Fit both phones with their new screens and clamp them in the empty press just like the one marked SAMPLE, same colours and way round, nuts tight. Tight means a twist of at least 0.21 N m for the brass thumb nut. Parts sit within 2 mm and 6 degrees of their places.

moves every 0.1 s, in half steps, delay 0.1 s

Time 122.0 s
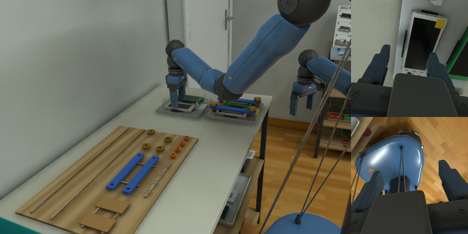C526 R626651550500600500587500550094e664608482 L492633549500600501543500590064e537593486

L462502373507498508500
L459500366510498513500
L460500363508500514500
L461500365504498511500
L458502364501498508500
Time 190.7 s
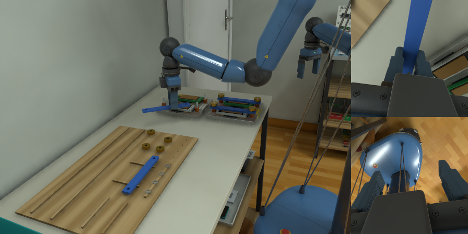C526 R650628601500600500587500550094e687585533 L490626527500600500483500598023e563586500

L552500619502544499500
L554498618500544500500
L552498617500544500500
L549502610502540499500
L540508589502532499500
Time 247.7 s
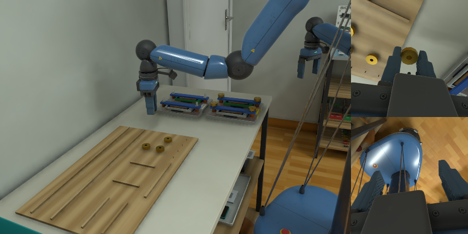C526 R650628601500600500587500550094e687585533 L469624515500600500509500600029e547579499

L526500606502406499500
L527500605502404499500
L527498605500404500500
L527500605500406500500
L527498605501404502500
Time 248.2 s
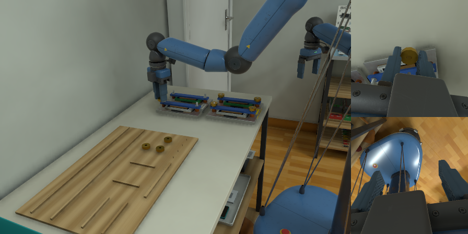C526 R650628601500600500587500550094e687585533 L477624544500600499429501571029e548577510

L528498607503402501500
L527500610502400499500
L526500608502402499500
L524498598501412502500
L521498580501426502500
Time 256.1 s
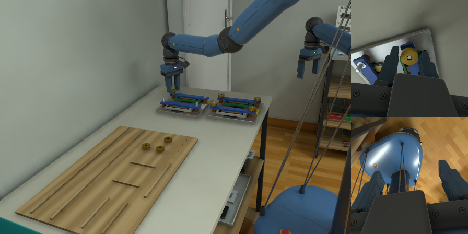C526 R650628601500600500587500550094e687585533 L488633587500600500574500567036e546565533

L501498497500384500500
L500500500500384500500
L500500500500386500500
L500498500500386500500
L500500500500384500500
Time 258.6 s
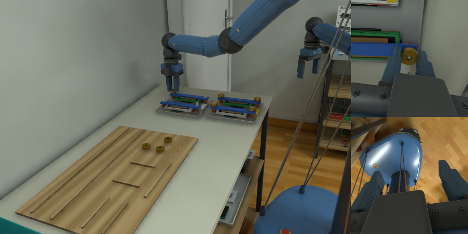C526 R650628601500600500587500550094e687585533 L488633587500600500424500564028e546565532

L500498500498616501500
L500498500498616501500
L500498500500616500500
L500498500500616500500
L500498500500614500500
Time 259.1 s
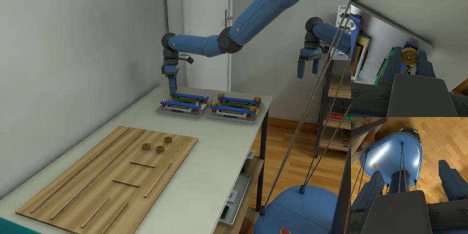C526 R650628601500600500587500550094e687585533 L488633587500600500523500597028e546565533

L500498500500616500500
L500498500501616502500
L500498500501616502500
L500498500500616500500
L500498500498616501500
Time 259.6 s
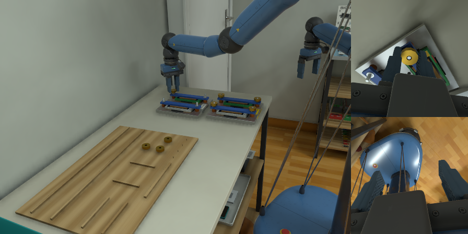C526 R650628601500600500587500550094e687585533 L488633587500600500597499523028e546565532

L500498500501616502500
L500498500501614502500
L500498500501616502500
L500498500501616502500
L500498500500616500500
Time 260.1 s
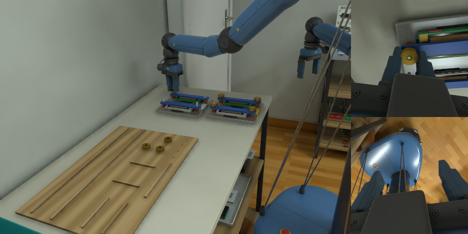C526 R650628601500600500587500550094e687585533 L488633587500600500565500424028e546565533

L500498500500616500500
L500498500501612502500
L500498500501594502500
L500498500500570500510
L500498500500538500508
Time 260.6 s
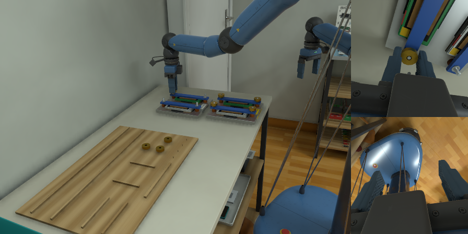C526 R650628601500600500587500550094e687585533 L488633587500600500469500405028e546565533

hold
L500498500500502500500
hold
hold
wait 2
L500500500500472500500
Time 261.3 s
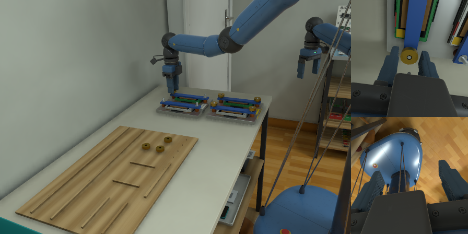C526 R650628601500600500587500550094e687585533 L488633587500600500453500412036e546565533

L500500500500442500500
L500500500500416500500
L500500500500396500500
L500500500500386500500
L502498499500384500500
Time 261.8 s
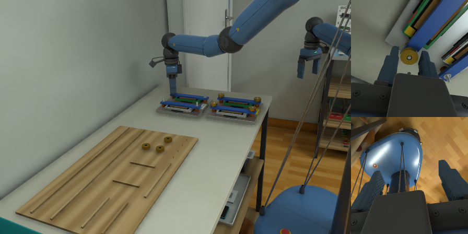C526 R650628601500600500587500550094e687585533 L488633587500600500511500401036e546565533

L502498499500384500500
L500500500500384500500
L500500500500386500500
L500500500500386500500
L500500500500384500500
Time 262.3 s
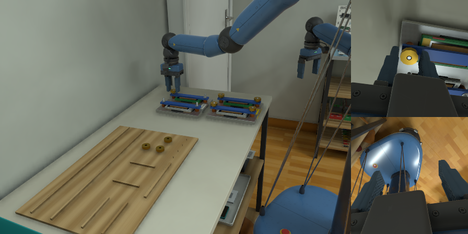C526 R650628601500600500587500550094e687585533 L488633587500600500594500465036e546565533

L500498500500384500500
L500498500500384500500
L500500500500384500500
L500500500500384500500
L500500500502386499500
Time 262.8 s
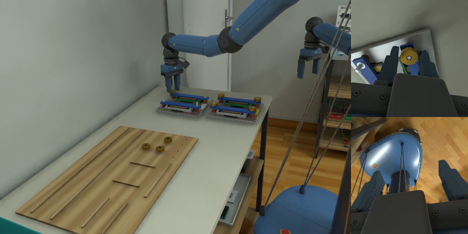C526 R650628601500600500587500550094e687585533 L488633587500600500574500568036e546565533

L500498500502386499500
L501498497500384500500
L501500497500384500500
L500500500500384500500
L500500500500384500500
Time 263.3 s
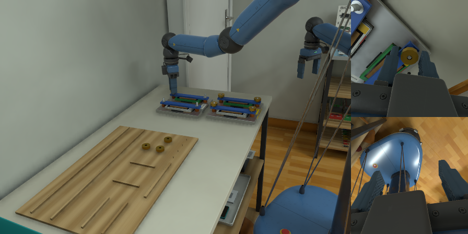C526 R650628601500600500587500550094e687585533 L488633586500600500474500596036e546565532

L500500500500386500500
L500500500500386500500
L500498500500384500500
L500498500500384500500
L500500500500388500500
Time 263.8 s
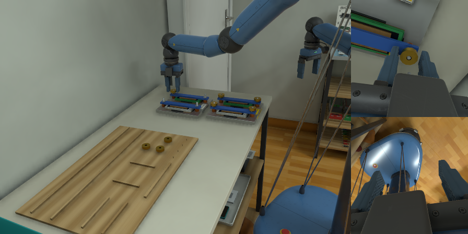C526 R650628601500600500587500550094e687585533 L488633587500600500402500520036e546565533

L500500500500406500500
L500500500500430500485
L500498500500462500500
L500498500500486500500
hold
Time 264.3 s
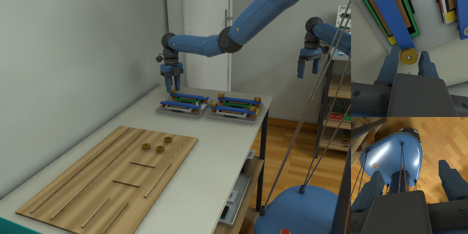C526 R650628601500600500587500550094e687585533 L488633587500600500415500448036e546565533

L502500499501506502500
L500500500501528502500
L500500500500556500500
L500500500500584500500
L500500500500604500492
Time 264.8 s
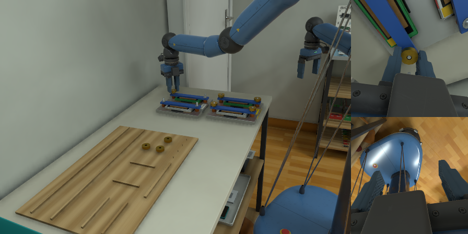C526 R650628601500600500587500550094e687585533 L488633587500600500406500466028e546565533

L500500500500614500500
L500500500500616500500
L500500500498616501500
L500500500498616501500
L500500500500616500500
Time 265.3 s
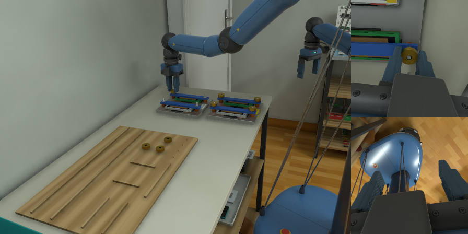C526 R650628601500600500587500550094e687585533 L488633587500600500424500565027e546565533

L500500500500616500500
L500500500500616500500
L500500500500616500500
L500500500500616500500
L500500500500614500500
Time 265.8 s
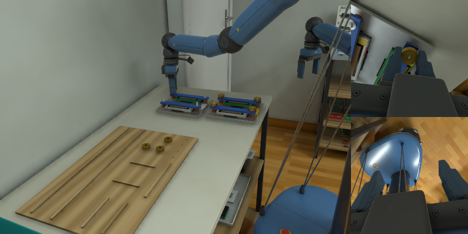C526 R650628601500600500587500550094e687585533 L488633587500600500524500597027e546565533

L500500500500616500500
L500500500500616500500
L500500500501616502500
L500500500501616502500
L500500500500614500500
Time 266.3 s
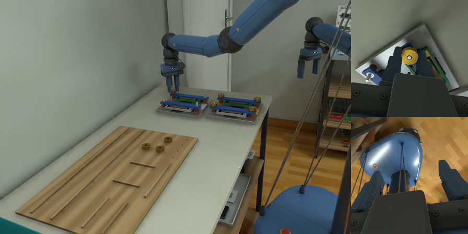C526 R650628601500600500587500550094e687585533 L488633587500600500597500523027e546565533

L500500500500614500500
L500500500500616500500
L500500500501616502500
L500500500501616502500
L500500500501616502500
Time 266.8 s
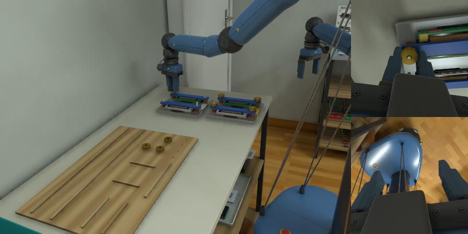C526 R650628601500600500587500550094e687585533 L488633587500600500566500424027e546565533

L500500500501616502500
L500500500501612502500
L500500500500594500500
L500500500500570500510
L500500500500538500509
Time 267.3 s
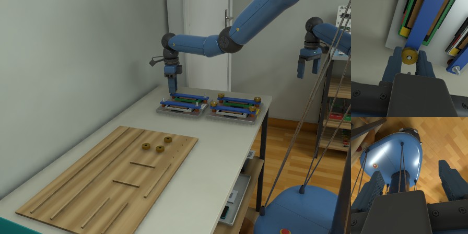C526 R650628601500600500587500550094e687585533 L488633587500600500469500405027e546565533

L500500500500514500500
hold
hold
hold
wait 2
L500500500500472500500
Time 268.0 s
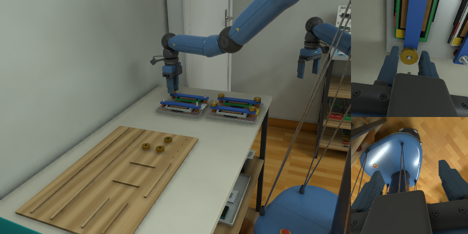C526 R650628601500600500587500550094e687585533 L488634587500600500453500412036e546565533

L500500500500442500500
L500498500500416500500
L502498499500396500500
L502500499500386500500
L500500500500384500500
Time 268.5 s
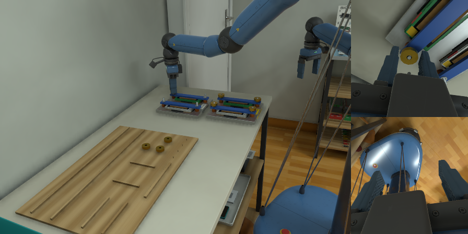C526 R650628601500600500587500550094e687585533 L488634587500600500522500402036e546565533

L500500500500384500500
L500500500500384500500
L500500500500384500500
L500498500500384500500
L500498500500386500500
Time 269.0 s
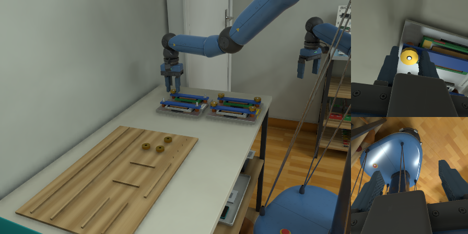C526 R650628601500600500587500550094e687585533 L488634587500600500597500476036e546565533

L502500499500386500500
L500500500500384500500
L500500500500384500500
L500500500502384499500
L502500499502384499500
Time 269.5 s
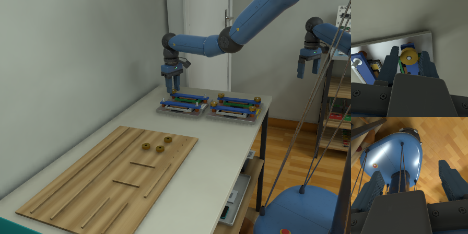C526 R650628601500600500587500550094e687585533 L488634587500600500566500575036e546565533

L499498498500386500500
L500498500500384500500
L500500500500384500500
L500500500500386500500
L500500500500384500500
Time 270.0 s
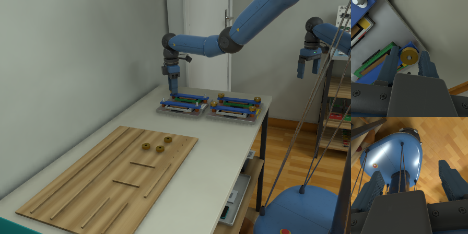C526 R650628601500600500587500550094e687585533 L488634587500600500463500593036e546565533

L500500500502384499500
L500498500502384499500
L500498500500384500500
L500500500500386500500
L502500499500388500500
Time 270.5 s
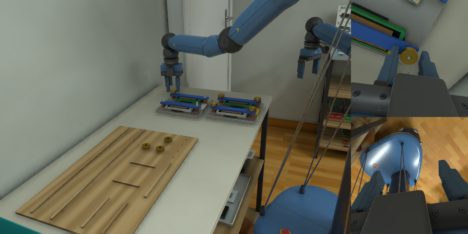C526 R650628601500600500587500550094e687585533 L488633587500600500400500509036e546565533

L502500499500406500500
L500500500500430500485
L500500500500462500500
L500498500500486500500
L500498500500498500500
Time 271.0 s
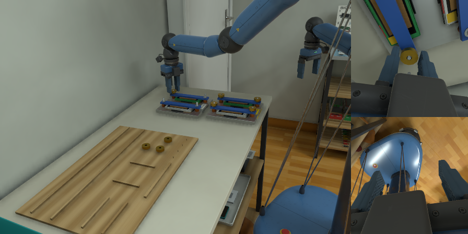C526 R650628601500600500587500550094e687585533 L488634587500600500415500447030e546565533

L500498500500506500500
L500498500500528500500
L500498500500556500500
L500498500500584500490
L500498500500604500500
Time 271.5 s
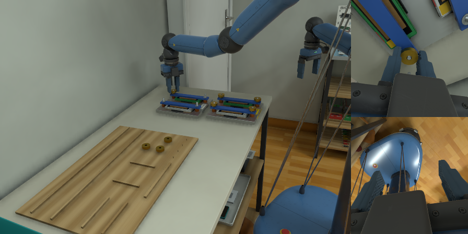C526 R650628601500600500587500550094e687585533 L488634587500600500403500474029e546565533

L500498500500614500500
L500498500500616500500
L500498500500616500500
L500500500500616500500
L500500500500614500500
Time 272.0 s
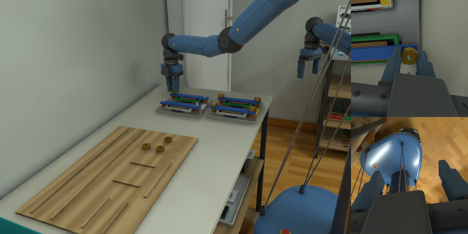C526 R650628601500600500587500550094e687585533 L488634587500600500432500573029e546565533

L500500500500614500500
L500500500500616500500
L500500500501616502500
L500500500501616502500
L500500500500616500500
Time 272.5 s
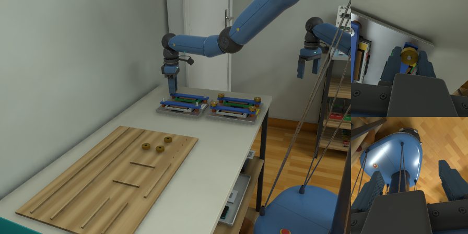C526 R650628601500600500587500550094e687585533 L488634587500600500534500594029e546565533

L500500500500616500500
L500500500500616500500
L500500500500616500500
L500500500500616500500
L500500500500614500500
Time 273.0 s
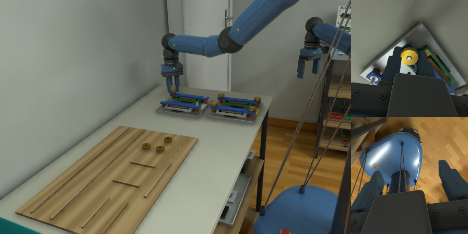C526 R650628601500600500587500550094e687585533 L488634587500600500599500512029e546565533

L500500500500614500500
L500500500500616500500
L500500500500616500500
L500500500501616502500
L500500500501616502500
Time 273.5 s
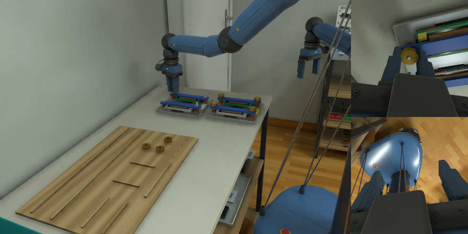C526 R650628601500600500587500550094e687585533 L488634587500600500557500418029e546565533

L500500500501616502500
L500500500501612502500
L500500500500594500500
L500500500500570500510
L500498500500538500507
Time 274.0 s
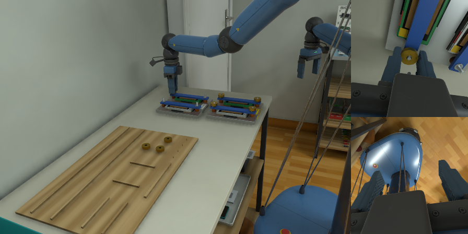C526 R650628601500600500587500550094e687585533 L488634587500600500463500407029e546565533

L500498500500512500500
hold
hold
L502500499500500500500
hold
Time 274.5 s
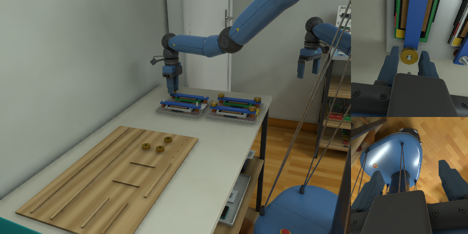C526 R650628601500600500587500550094e687585533 L488634587500600500453500412036e546565533

L500500500
hold
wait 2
L500500500500476500500
L500500500500448500500
L500500500500422500500
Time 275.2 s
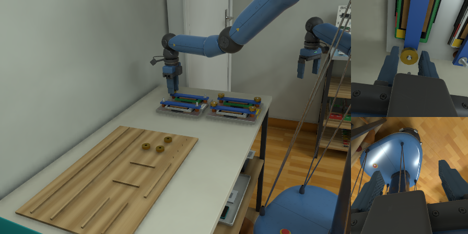C526 R650628601500600500587500550094e687585533 L488634587500600500459500409036e546565533

L500498500500404500500
L500498500500396500500
L502500499500394500500
L502500499500394500500
L500500500500394500500
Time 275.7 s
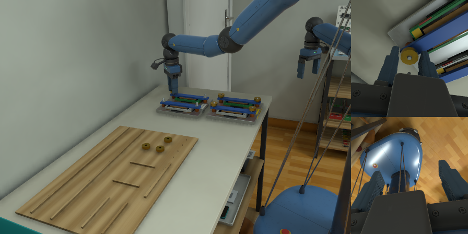C526 R650628601500600500587500550094e687585533 L488634587500600500545500411036e546565533

L500500500500394500500
L500500500500394500500
L500498500500394500500
L500498500500396500500
L500500500500396500500
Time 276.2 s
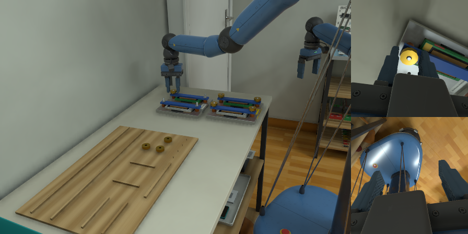C526 R650628601500600500587500550094e687585533 L488634587500600500600500490036e546565533

L500500500502394499500
L500498500502394499500
L501500497500394500500
L501500497500394500500
L500500500500398500500
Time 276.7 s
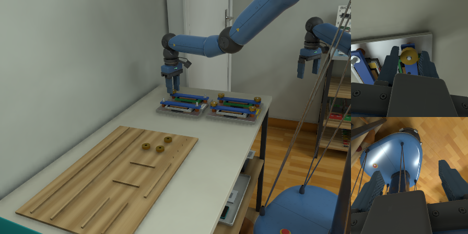C526 R650628601500600500587500550094e687585533 L488634587500600500562500579036e546565533

L500498500500414500500
L500498500500436500485
L500500500500464500500
hold
hold
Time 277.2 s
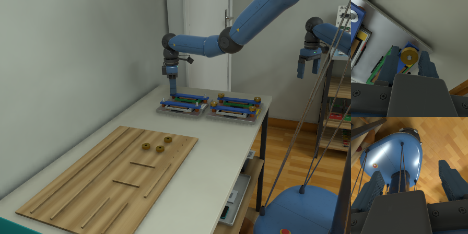C526 R650628601500600500587500550094e687585533 L488634587500600500497500600036e546565533

L500500500500506500500
L500500500500526500500
L500500500500550500492
L500500500500576500500
L500500500500596500500
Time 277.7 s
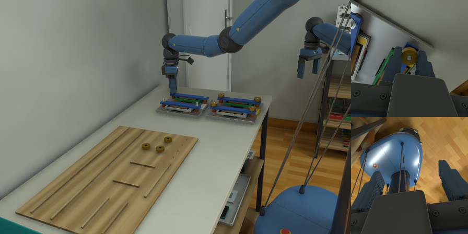C526 R650628601500600500587500550094e687585533 L488634587500600500516500599027e546565533

L500500500500606500500
L500500500500606500500
L500500500500606500500
L500500500500606500500
L500500500500606500500
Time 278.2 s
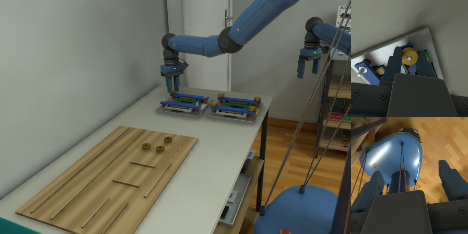C526 R650628601500600500587500550094e687585533 L488634587500600500590500543027e546565533

L500500500500606500500
L500500500500606500500
L500500500500608500500
L500500500500608500500
L500500500501608502500
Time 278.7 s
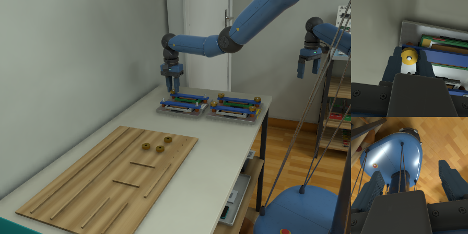C526 R650628601500600500587500550094e687585533 L488634587501600500585500447027e546565533

L500500500501608502500
L500500500498606501500
L500500500498590501490
L500500500500568500500
L500500500502538499500
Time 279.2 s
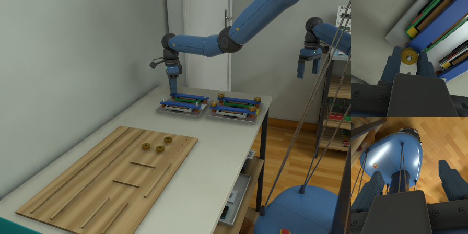C526 R650628601500600500587500550094e687585533 L488634587500600499507499400030e546565533

hold
hold
hold
hold
L500500500500500500512
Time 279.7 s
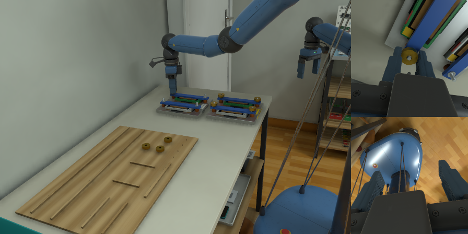C526 R650628601500600500587500550094e687585533 L488634587500600500490500401028e546565533

hold
hold
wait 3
L502480499500500500504
L501464497500498500500
L500464489500490500500
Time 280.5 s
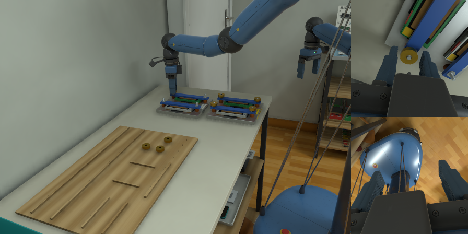C526 R650628601500600500587500550094e687585533 L488632587500600500490500401040e546565532

L498474475500478500500
L498486447500456500500
L496496420500434500500
L496500400500418500500
L496500389500410500500
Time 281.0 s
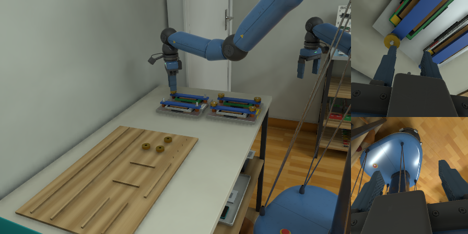C526 R650629601500600500587500550094e687585533 L487627576500600500523500403044e549572525

L495500386499406498500
L495502386499404498500
L495502386498404501500
L497504385498404501500
L495508386499404498500
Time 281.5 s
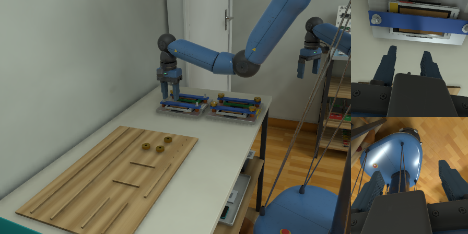C526 R650628601500600500587500550094e687585533 L486627544500600500590500457044e556582508

L497512385499404498500
L495516386500404500500
L496522387500406500500
L496522387498406501500
L496520389497408499500
